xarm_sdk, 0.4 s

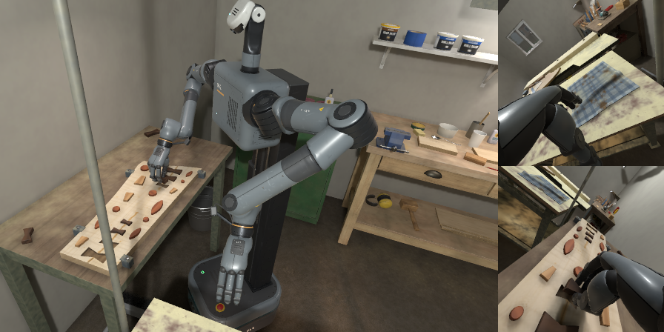R 331 -181 910, 1 0 -100, 78 63 0, 12, tips 17 33 123, 25 61 124, 6 61 124, -13 42 57. L 322 456 984, 1 0 -100, -60 -80 0, 96, tips 17 13 122, 29 -106 123, 6 -107 125, -18 -107 121. Base. Camera 610 933 1725, -46 -71 -54, -87 48 11
right.set_servo_cartesian([330.8, -181.2, 910.3, 179.7, 0.2, 129.1])
right.set_gripper_position(103)
right.move_thumb(17.0, 33.2, 122.5)
right.move_index(24.8, 61.4, 124.1)
right.move_middle(5.6, 61.3, 124.1)
right.move_ring(-13.5, 42.1, 56.6)
left.set_servo_cartesian([321.9, 456.1, 984.1, -179.8, -0.3, -36.6])
left.set_gripper_position(850)
left.move_thumb(16.9, 12.6, 122.0)
left.move_index(29.1, -106.0, 123.5)
left.move_middle(5.6, -106.9, 124.6)
left.move_ring(-18.0, -107.0, 121.0)
base.move(0.0, 0.0, 0.0)

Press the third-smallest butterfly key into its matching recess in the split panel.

right.set_servo_cartesian([327.8, -180.1, 898.4, 179.8, 0.0, 129.2])
right.set_gripper_position(0)
right.move_thumb(18.1, 43.6, 119.4)
right.move_index(24.8, 56.3, 122.7)
right.move_middle(5.6, 56.9, 122.4)
right.move_ring(-13.3, 41.7, 56.7)
left.set_servo_cartesian([322.3, 456.1, 984.3, -179.8, -0.2, -36.6])
